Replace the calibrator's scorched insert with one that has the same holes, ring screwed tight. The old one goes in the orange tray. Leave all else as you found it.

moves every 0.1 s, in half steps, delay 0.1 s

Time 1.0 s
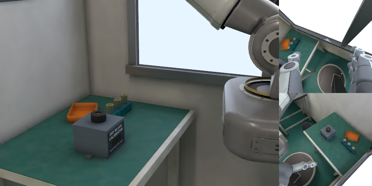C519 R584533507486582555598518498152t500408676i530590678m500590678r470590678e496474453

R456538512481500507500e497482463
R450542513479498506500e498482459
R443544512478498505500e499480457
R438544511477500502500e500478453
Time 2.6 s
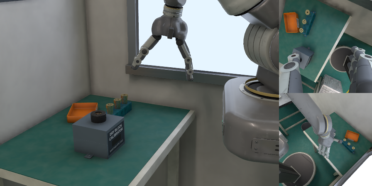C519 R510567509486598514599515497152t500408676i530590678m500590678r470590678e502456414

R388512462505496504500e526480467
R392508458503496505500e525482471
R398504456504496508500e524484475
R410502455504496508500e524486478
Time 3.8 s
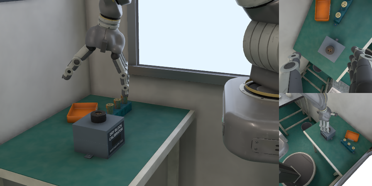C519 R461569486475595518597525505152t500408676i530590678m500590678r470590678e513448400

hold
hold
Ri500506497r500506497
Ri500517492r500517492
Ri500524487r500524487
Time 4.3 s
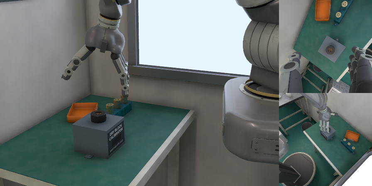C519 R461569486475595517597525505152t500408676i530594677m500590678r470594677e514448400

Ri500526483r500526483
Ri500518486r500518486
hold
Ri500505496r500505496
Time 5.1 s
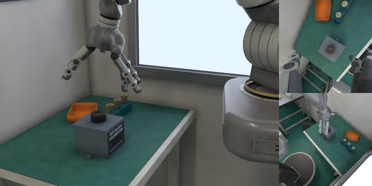C519 R461569486475595517597525504152t500410676i530625656m500587679r470625656e514448400

R497514500493524496500t500510499m500490499
R500518500491530495500t500508499m500490499
R499520502491534495500t500507500m500489500
R499520502491534495500t500507500m500488500
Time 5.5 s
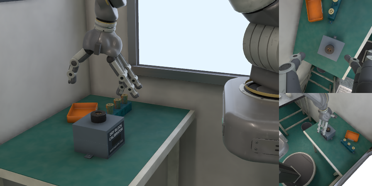C519 R460573486481597516596522483125t500423676i530625657m500571678r470625657e507454397

R499522502491532495500t500507500m500488500
R499522502490532497500t500507500m500488500
R499520502490534497500t500508499m500488500
R499520502491534495500t500508499m500488500
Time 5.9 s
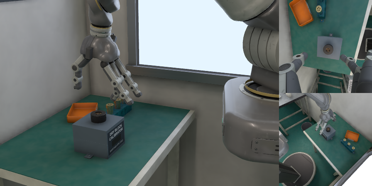C519 R460577486488598513589517457103t500431676i530625657m500557678r470625657e498462395

R499520502490534494500t500509500m500488500
R496520502488534495500t500509500m500495500
R499520502490532497500t500510500m500495500
R500520503491532495500t500510500
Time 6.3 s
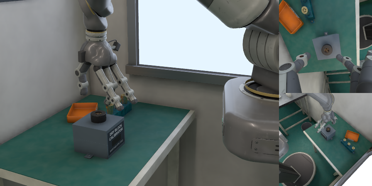C519 R460582487495600507575509434081t500441676i530625657m500546678r470625657e491470396

R499520502491532495500t500510500
R499520502490532497500t500502500m500496500
R499516502494524498500t500510499i500497503m500482497r500497503
R502510501496514499500t500505500i500499500m500501500r500499500
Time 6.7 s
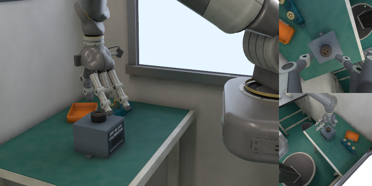C519 R460586487499600501556501417068t500449676i530625657m500541678r470625657e486477398

R500504500497506500500t500505500m500505501
Ri500502498m500509501r500502498
R500498500500500500500
R500498500
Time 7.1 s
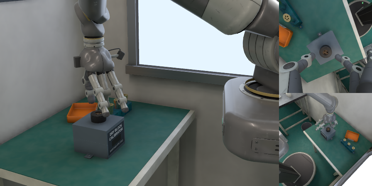C519 R460587487500600500553500415064t500455676i530625657m500542678r470625657e484479400

hold
hold
R500512500t500504500m500496500
R500524500t500506499i500498502m500491499r500498502
R500534500t500503500i500500501m500497500r500500501
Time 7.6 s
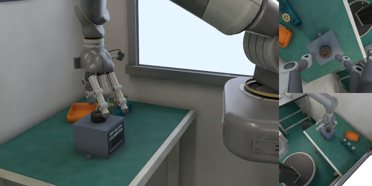C519 R460589487500600500553500415061t500457676i530625657m500541678r470625657e484480400

R502538501t500506499i500498502m500492499r500498502
R503532500t500515497i500495504m500479495r500495504
R501522498t500506501i500500499m500496501r500500499
R500512500t500499501m500501501
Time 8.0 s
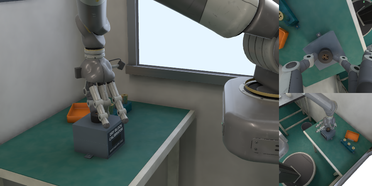C519 R460596487500600500552500415044t500465675i530619662m500532676r470619662e482483401

Rt500509498i500504496m500484496r500504496
Rt500520494i500501500m500467488r500501500
Rt500527491i500496503m500459482r500497503
R499500502i500494504m500460483r500494504
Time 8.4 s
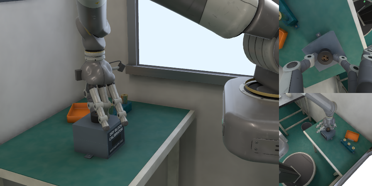C519 R460597487500600500553500415042t500465675i530618663m500530677r470618663e481484401

Rt500528490i500492506m500459482r500492506
Ri500492505r500492505
Ri500492505r500492505
R500500500500498500500t500527491i500493504r500494504
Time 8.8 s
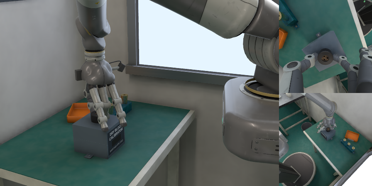C519 R460597487500600500553500415041t500466675i530608670m500531677r470609669e481484401

R499500502500488500500i500493504r500493504
R499500502500476500500
R500500500500456500500i500495503r500497501
R500500500500436500500i500496502r500497501
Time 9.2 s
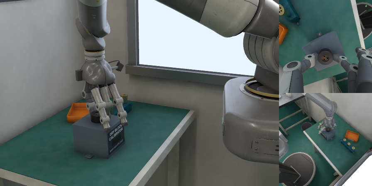C519 R460597487500600499564500423041t500466675i530601674m500531677r470601674e482483402

R500500500502418501500r500497501
R500500500502404501500r500495502
R500500500500398500500
R499500502500396500500i500499500r500497501
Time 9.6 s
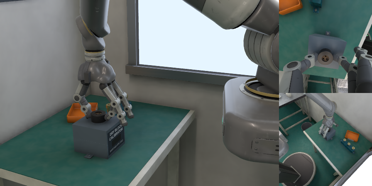C519 R460597487500600500598500479041t500466675i530597676m500531677r470597675e486475408

R499500502500396500500
R500500500500394500500i500498500
R500500500500396500500
R498500499499396502500
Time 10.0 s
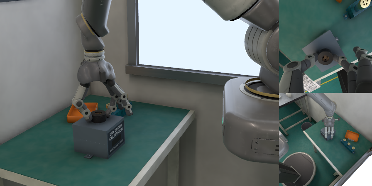C519 R460597487500600500583500556041t500466675i530595676m500531677r470594676e492466417

R498500499499396502500
R500500500500396500500
R498500499500396500500
R500500500499396502500
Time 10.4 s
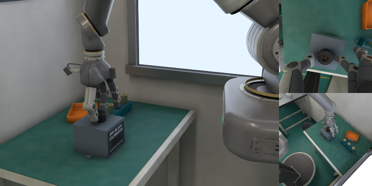C519 R460597487500600500516500599041t500466675i530595676m500531677r470594676e498460426

R500500500499396502500
R498500499500398500500
R500500500500398500500
R500500500500396500500
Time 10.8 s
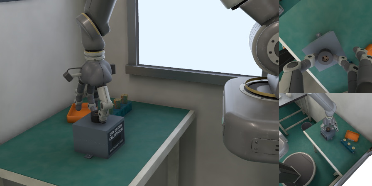C519 R460597487500600500440500580041t500466675i530595676m500531677r470594676e504457434

R500500500500396500500
R500500500498396499500e518496528
R500500500498396499500
R500500500500396500500
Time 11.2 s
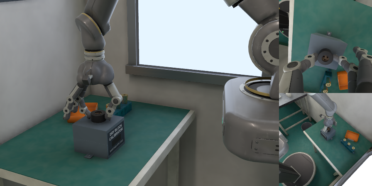C519 R460597487500600500401500511041t500466675i530595676m500531677r470594676e509455441

R500500500500398500500
R500500500500396500500
R500500500500396500500
R500500500500396500500
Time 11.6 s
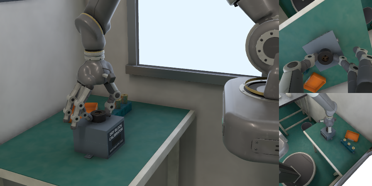C519 R460597487500600500423500436041t500466675i530595676m500531677r470594676e514454448

R500500500500396500500
R500500500500400500500
R500500500500414500500
R500500500500434500500
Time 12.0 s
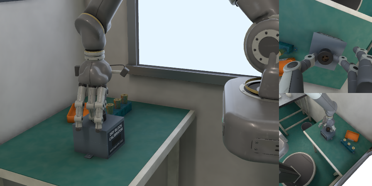C519 R460597487500600500490500401041t500466675i530595676m500531677r470594676e519455455

R500500500500464500500
hold
hold
R499500502500504500500t500521493m500468488
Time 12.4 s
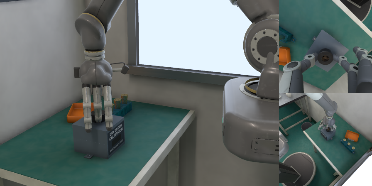C519 R460597487500600500513500401041t500466675i530595676m500531677r470594676e521455458

R499500502500506500500t500507498m500488497
R500500500500508500500t500499500m500501500
R500500500500508500500t500498500m500501500
R500500500500508500500t500497500m500502500
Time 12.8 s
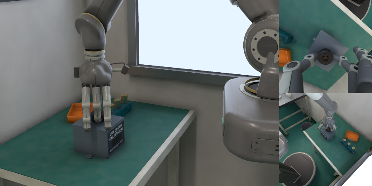C519 R460597487500600500509500400045t500465675i530595676m500533677r470594676e520455458

R500500500500512500500t500496500m500503500
R500500500500532500500i500502499m500503500r500502499
R500500500500556500500t500498500
R500500500500580500500t500498500i500514493m500502500r500514493e478496471
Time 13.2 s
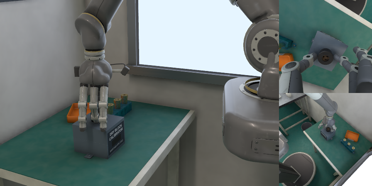C519 R460597487500600500490500401051t500461675i530596675m500536677r470595676e520455457

R500500500500596500500t500498501i500517491r500520489
R498500499501602498500i500520488m500502501
R500500500501604498500i500515490r500515489
R500500500500604500500i500510492r500511492
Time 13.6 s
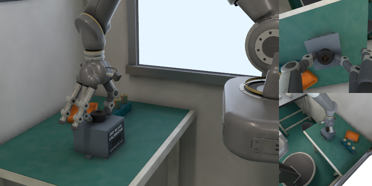C519 R460597487500600500425500433055t500459676i530616664m500538678r470614665e515454450

R501500498500604500500i500505495r500508493
R501500498500604500500i500505496
R500500500500604500500r500502498
R500500500500604500500r500503497
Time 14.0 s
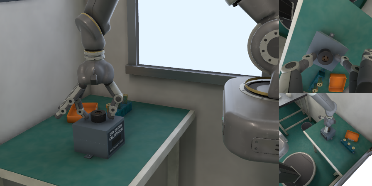C519 R460597487500600500400500508056t500459676i530621660m500539678r470620661e510455443

R500500500500604500500r500503497
R500500500500602500500r500503497
R500500500500602500500r500503497
R500500500500604500500r500503497
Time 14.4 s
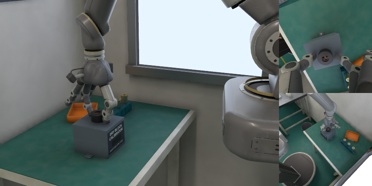C519 R460597487500600500437500578056t500459676i530623659m500539678r470619662e506456436

R500500500500604500500
R500500500500602500500r500506494e472516458
R501500498500604500500
R500500500500604500500
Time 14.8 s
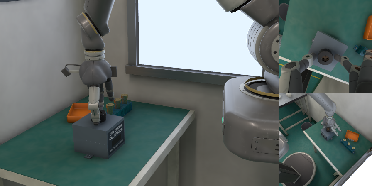C519 R460597487500600500513500599056t500459676i530623659m500539678r470618663e500459428

R500500500500602500500
R500500500500602500500
R500500500500604500500
R500500500500604500500
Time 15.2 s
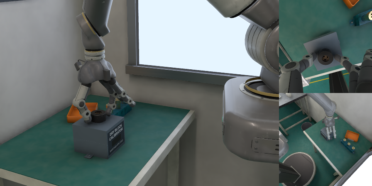C519 R460597487500600500581500559056t500459676i530623659m500539678r470619662e494464419

R500502500500604500500
R500502500500602500500
R500500500498602499500
R500500500498604499500
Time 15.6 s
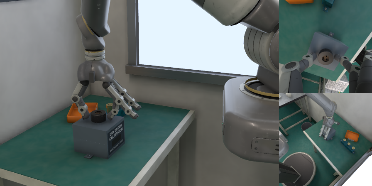C519 R460597487499600500598500483056t500459676i530623659m500539678r470619662e488471411

R500500500501600498500
R500500500501586498500
R500500500500566500500t500504500m500495500
R502502501500542500500t500507500m500493500
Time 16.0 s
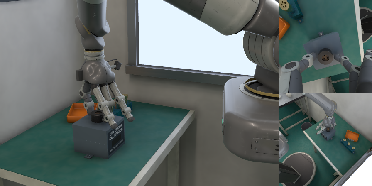C519 R460597487500600500563500422056t500459676i530623659m500539678r470619662e482481403

R502502501500520500500t500508499i500500499m500489498r500504496
R500500500500502500500t500503500i500502498m500497500r500506495
R500500500500486500500t500502499m500496499
R500498500500464500500t500513497i500501499m500480495r500503497
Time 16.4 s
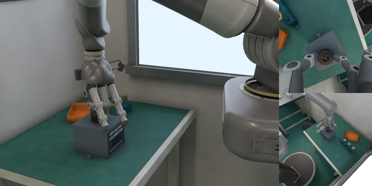C519 R460597487500600500553500415046t500464676i530621660m500533678r470621661e481484401

R500498500500442500500t500523493i500497502m500464487r500496503
R500498500500420500500t500529490i500493505m500457481r500492506
R500498500500402500500t500527490i500493505m500459482r500492506
R499498502500396500500i500496503m500460483r500492506
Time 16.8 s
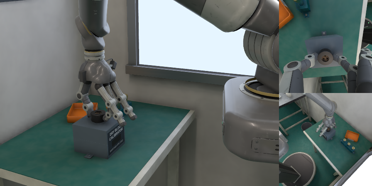C519 R460597487500600500588500452041t500466675i530612667m500531678r470617663e484478405

R500498500500394500500t500526491i500499500m500461484r500492505
R500498500499394502500t500525492i500501499m500462485r500492505
R500498500499396502500i500501499m500463485r500492505
R500498500502396501500t500524492r500492505
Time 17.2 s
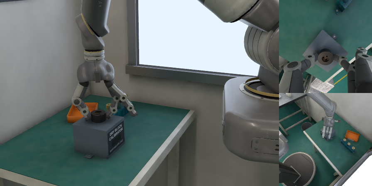C519 R460597487500600500595500532041t500467675i530604673m500531678r470607670e490468414

R500498500502394501500r500492505e527472533
R500498500500394500500r500493504
R500498500500396500500
R500498500499396502500
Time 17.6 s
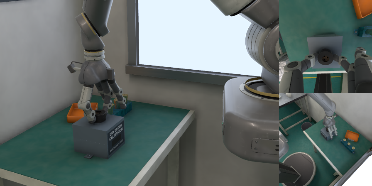C519 R460597487500600501542499591041t500466675i530603673m500531678r470598675e496462422

R500498500497394500500
R500498500498394499500
R500498500500396500500
R500498500500396500500
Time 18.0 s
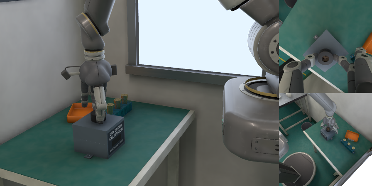C519 R460597487500600500462500592041t500466675i530603673m500531678r470597676e502458431

R500498500500394500500
R500498500499396502500m500464486r500499500
R500498500499396502500
R500498500500394500500
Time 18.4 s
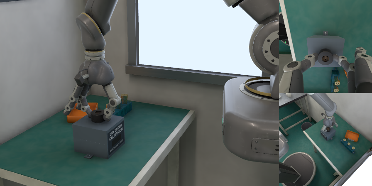C519 R460597487499600500407499536041t500466675i530603673m500531678r470596676e508455439

R500498500501394498500r500498500
R500498500500396500500
R500498500498396499500
R500498500500394500500e516500524
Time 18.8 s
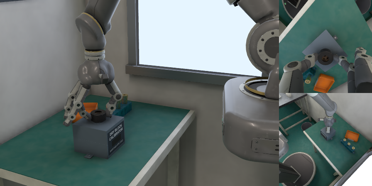C519 R460597487500600500410500456041t500467675i530603673m500531678r470594676e513454447

R500498500500394500500
R500498500500396500500
R500498500500398500500t500518495i500504498m500472491
R500498500500412500500t500506499i500501499m500490498
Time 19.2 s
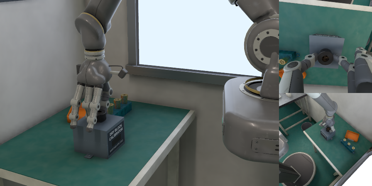C519 R460597487500600500470500405041t500466675i530603673m500531678r470594676e517454453

R500498500500434500500t500499500i500499500m500501500
R500500500500464500500t500498500m500502500
Rt500497500i500500501m500502500
Rt500496500i500501500m500503500
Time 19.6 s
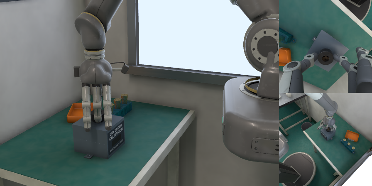C519 R460597487500600499512499401047t500464676i530602673m500534678r470594676e520455457

Rt500495500i500511493m500505500r500514493
Rt500497500i500514491r500517491
Rt500498500i500512491m500502500r500520488
R500500500500506500500i500507495r500514490
